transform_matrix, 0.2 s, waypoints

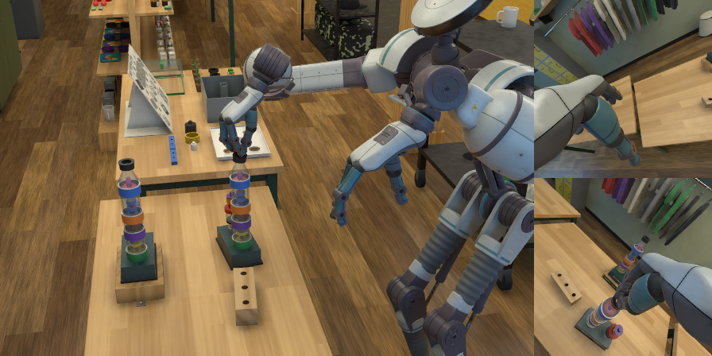R 657 -175 362, 1 3 -100, 100 5 1, 0, tips 21 49 153, 33 61 153, 8 61 152. L 660 459 503, 1 0 -100, -100 0 -1, 119, tips 22 14 152, 30 -130 154, 6 -130 154. Base. Camera 1311 1374 1123, -38 -81 -45, -90 43 -1
right matrix: -0.052 0.999 0.008 0.657 0.998 0.051 0.029 -0.175 0.028 0.010 -1.000 0.362; gripper: 0.000; thumb: 0.021 0.049 0.153; index: 0.033 0.061 0.153; middle: 0.008 0.061 0.152
left matrix: -0.001 -1.000 0.010 0.660 -1.000 0.001 0.002 0.459 -0.002 -0.010 -1.000 0.503; gripper: 0.119; thumb: 0.022 0.014 0.152; index: 0.030 -0.130 0.154; middle: 0.006 -0.130 0.154
base: 0.000 0.000 0.000

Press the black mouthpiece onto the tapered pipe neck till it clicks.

right matrix: -0.051 0.999 -0.002 0.658 0.999 0.051 0.012 -0.177 0.012 -0.001 -1.000 0.343; thumb: 0.023 0.057 0.151; index: 0.033 0.060 0.153; middle: 0.008 0.060 0.153
left matrix: 0.000 -1.000 0.000 0.662 -1.000 0.000 0.000 0.458 0.000 0.000 -1.000 0.503
base: 0.001 0.000 0.000
